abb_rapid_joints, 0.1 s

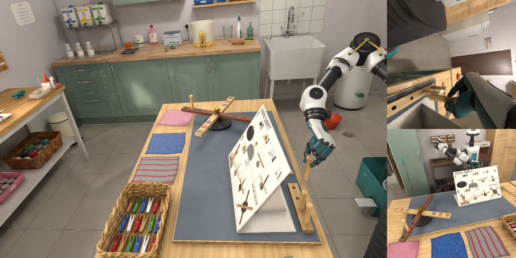R joints -12 122 120 -7 36 40, 430 -184 198, 55 22 -80, -36 93 0, 4, tips 15 32 124, 17 56 126, 7 45 63, -10 43 56, -22 42 50. Torso joints 277. Base. Camera 841 452 770, -5 -86 -51, -99 11 -10
MoveAbsJ [-11.8,122.4,120.3,-6.9,36.0,40.2], vmax, fine, tool0;
g_MoveTo 3.8;
Set_thumb [15.1,32.1,124.4];
Set_index [16.7,56.5,125.9];
Set_middle [6.6,45.4,62.7];
Set_ring [-10.1,43.2,55.7];
Set_little [-21.9,41.9,50.5];
Set_torso [276.5];
Set_base [0.0,0.0,0.0];

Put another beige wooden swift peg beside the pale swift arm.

MoveAbsJ [-11.9,122.2,120.1,-7.1,36.2,40.2], vmax, fine, tool0;
g_MoveTo 0.0;
Set_thumb [16.1,43.3,120.7];
Set_index [17.8,44.9,121.6];
Set_middle [6.6,44.9,62.8];
Set_ring [-10.4,42.6,55.9];
Set_little [-21.5,41.9,50.4];
Set_base [0.6,-2.3,-0.1];
